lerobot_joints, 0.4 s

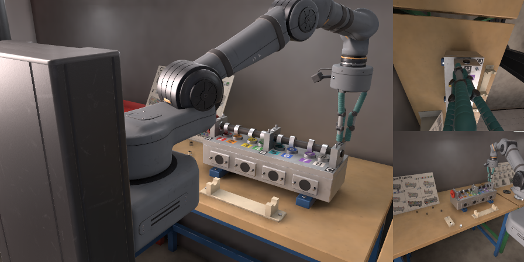R joints 2 21 57 48 -27 91 -5, 666 -205 1008, -1 -1 -100, -70 -71 1, 12. Torso joints 822. Base. Camera -321 -418 1359, 76 56 -34, 59 -81 0
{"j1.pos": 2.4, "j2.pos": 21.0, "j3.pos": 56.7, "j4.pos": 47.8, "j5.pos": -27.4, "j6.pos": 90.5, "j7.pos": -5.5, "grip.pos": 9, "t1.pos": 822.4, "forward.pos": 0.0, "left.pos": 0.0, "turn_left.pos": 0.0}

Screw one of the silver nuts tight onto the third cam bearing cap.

{"j1.pos": -3.8, "j2.pos": 29.2, "j3.pos": 60.1, "j4.pos": 40.3, "j5.pos": -29.6, "j6.pos": 96.3, "j7.pos": 43.6, "grip.pos": 5, "t1.pos": 821.3, "forward.pos": 0.0, "left.pos": 0.2, "turn_left.pos": 0.0}
